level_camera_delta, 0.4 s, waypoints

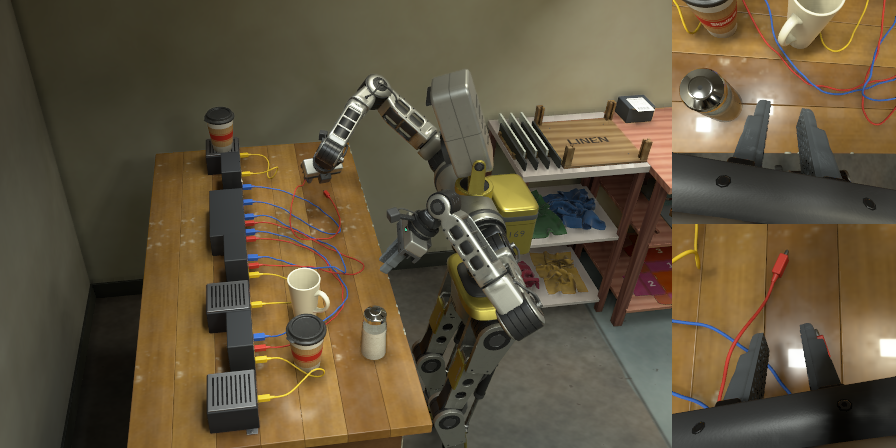R -60 1238 1816, -21 80 57, 94 1 33, 29. L 117 1110 1277, -57 82 1, 3 0 100, 25. Base. Camera 2411, 0 61 79, 100 0 0

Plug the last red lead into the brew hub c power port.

R466515559505548499500 L500500500 B500500500
